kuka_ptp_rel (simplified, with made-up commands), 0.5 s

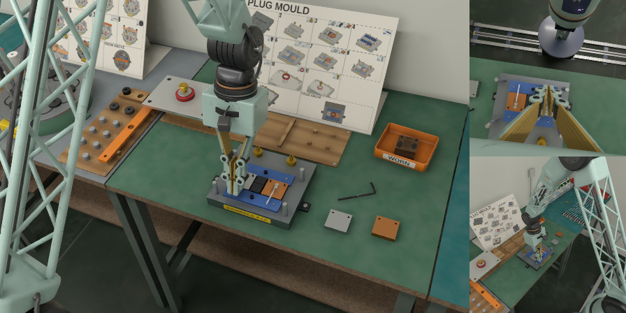R joints 7 32 125 -4 36 -5, 557 -77 844, -23 -1 -97, -1 100 -1, 2. Torso joints 34. Base. Camera -55 -458 1672, 60 36 -72, 44 -90 -9

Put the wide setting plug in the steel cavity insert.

PTP_REL {A1 -0.07, A2 0.29, A3 -0.04, A4 -0.13, A5 -0.16, A6 0.03}
GRIP(0.4)
